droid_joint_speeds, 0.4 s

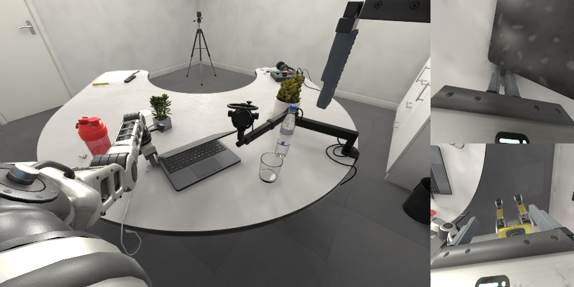R joints 132 9 -91 85 -49 98 -101, 338 27 484, 0 0 -100, 0 -100 0, 110. L joints 35 38 37 36 9 -83 -68, 398 631 17, 12 -3 -99, -28 -96 -1, 11. Torso joints 435. Camera 104 54 572, 61 50 -61, 64 -77 0

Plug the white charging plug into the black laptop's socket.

[0.00, 0.00, 0.00, 0.00, 0.00, 0.00, 0.00, 0.00, 0.01, 0.00, -0.01, -0.01, 0.00, 0.01, -0.01, 0.95, 0.000]
